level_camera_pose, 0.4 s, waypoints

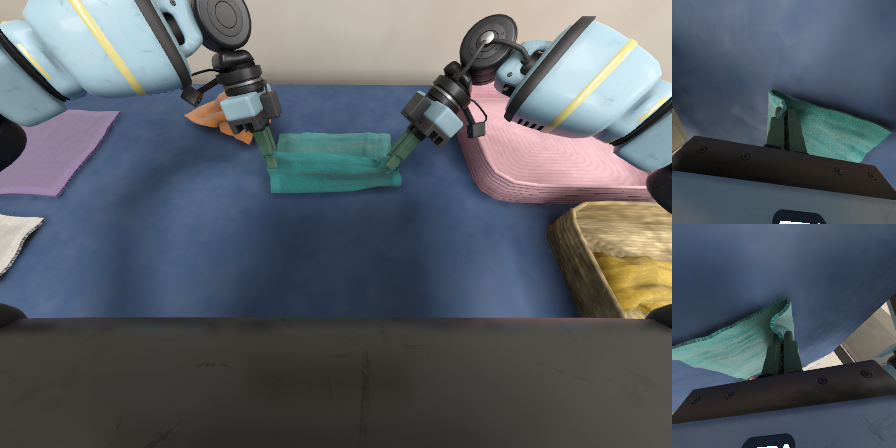R 108 328 324, -58 74 -33, 14 -31 -94, 3. L -125 326 323, 18 92 -35, 6 35 93, 3. Base. Head 0 61. Camera 376, 0 88 48, 100 0 0
R527582331442574467514469406003 L469582331518592465506535593003 B500500500 E500500

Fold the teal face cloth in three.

R527587335444572458517460410000 L469586335517587455507545589000 B500501500
